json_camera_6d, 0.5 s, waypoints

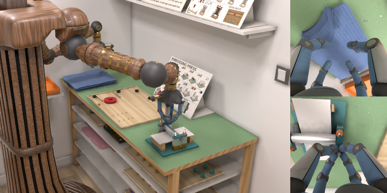R 131 122 2017, -1 92 40, 26 -38 89, 11, tips 0 -15 179, 16 0 179, 1 16 179, -15 0 179. L -348 -237 2756, -1 92 40, 63 32 -71, 70, tips 0 45 179, 45 0 179, 0 -45 179, -45 0 179. Base. Camera 1030, 1 -92 -40
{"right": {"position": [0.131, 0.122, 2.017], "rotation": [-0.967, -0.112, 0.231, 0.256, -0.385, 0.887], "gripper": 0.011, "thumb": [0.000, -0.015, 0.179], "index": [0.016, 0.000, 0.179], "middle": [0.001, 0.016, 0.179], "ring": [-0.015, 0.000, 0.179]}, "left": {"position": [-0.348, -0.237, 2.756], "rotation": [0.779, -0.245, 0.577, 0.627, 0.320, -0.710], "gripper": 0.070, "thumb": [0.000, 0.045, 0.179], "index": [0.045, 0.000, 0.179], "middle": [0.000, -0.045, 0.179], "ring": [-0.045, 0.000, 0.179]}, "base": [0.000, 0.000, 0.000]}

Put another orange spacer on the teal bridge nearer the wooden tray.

{"right": {"position": [0.131, 0.118, 2.015], "rotation": [-0.967, -0.111, 0.232, 0.256, -0.384, 0.887], "gripper": 0.014, "thumb": [0.000, -0.016, 0.179], "index": [0.017, 0.000, 0.179], "middle": [0.001, 0.017, 0.179], "ring": [-0.016, 0.000, 0.179]}, "left": {"position": [-0.348, -0.237, 2.756], "rotation": [0.779, -0.245, 0.577, 0.627, 0.320, -0.710], "gripper": 0.070, "thumb": [0.000, 0.045, 0.179], "index": [0.045, 0.000, 0.179], "middle": [0.000, -0.045, 0.179], "ring": [-0.045, 0.000, 0.179]}, "base": [0.000, 0.000, 0.000]}
